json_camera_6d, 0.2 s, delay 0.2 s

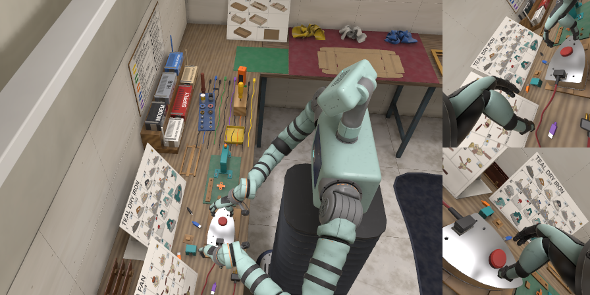R 5 278 1595, 1 67 74, -99 -7 9, 58, tips 13 4 105, 20 74 105, 6 74 105. L -31 405 1382, 2 67 74, 80 44 -41, 60, tips 12 -3 104, 20 -76 105, 6 -76 105. Base. Camera 1487, -1 -67 -74
{"right": {"position": [0.005, 0.278, 1.595], "rotation": [-0.111, 0.737, -0.667, -0.994, -0.072, 0.086], "gripper": 0.058, "thumb": [0.013, 0.004, 0.105], "index": [0.020, 0.074, 0.105], "middle": [0.006, 0.074, 0.105]}, "left": {"position": [-0.031, 0.405, 1.382], "rotation": [0.600, -0.599, 0.530, 0.800, 0.437, -0.412], "gripper": 0.060, "thumb": [0.012, -0.003, 0.104], "index": [0.020, -0.076, 0.105], "middle": [0.006, -0.076, 0.105]}, "base": [0.000, 0.000, 0.000]}

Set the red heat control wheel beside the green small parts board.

{"right": {"position": [0.005, 0.282, 1.599], "rotation": [-0.111, 0.737, -0.667, -0.994, -0.072, 0.086], "gripper": 0.058, "thumb": [0.013, 0.004, 0.105], "index": [0.020, 0.074, 0.105], "middle": [0.006, 0.075, 0.105]}, "left": {"position": [-0.031, 0.406, 1.382], "rotation": [0.600, -0.599, 0.530, 0.800, 0.437, -0.412], "gripper": 0.060, "thumb": [0.013, -0.003, 0.104], "index": [0.020, -0.075, 0.105], "middle": [0.006, -0.076, 0.105]}, "base": [0.000, 0.000, 0.000]}
